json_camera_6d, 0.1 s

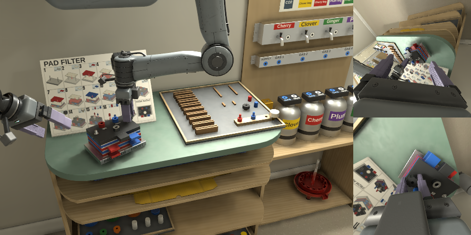R -177 -6 1233, 2 86 51, -13 51 -85, 30. L -340 28 923, 50 38 78, -86 25 44, 94. Base. Camera 735, -1 -86 -51
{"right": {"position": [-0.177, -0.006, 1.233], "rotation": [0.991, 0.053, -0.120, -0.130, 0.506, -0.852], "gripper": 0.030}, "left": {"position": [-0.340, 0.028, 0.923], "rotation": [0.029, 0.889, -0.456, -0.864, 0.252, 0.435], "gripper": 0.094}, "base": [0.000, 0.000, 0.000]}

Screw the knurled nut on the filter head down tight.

{"right": {"position": [-0.177, -0.006, 1.233], "rotation": [0.990, 0.059, -0.130, -0.142, 0.506, -0.851], "gripper": 0.042}, "left": {"position": [-0.340, 0.028, 0.923], "rotation": [0.029, 0.889, -0.456, -0.864, 0.252, 0.435], "gripper": 0.094}, "base": [0.000, 0.000, 0.000]}
